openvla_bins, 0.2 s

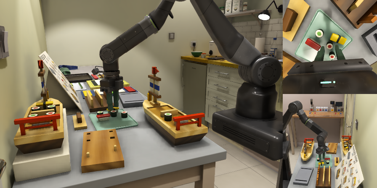R -120 50 968, 3 97 25, 43 -24 87, 36. Base. Camera 337, -3 -97 -25

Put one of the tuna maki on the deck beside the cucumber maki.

128 133 129 128 128 128 82 128 128 128
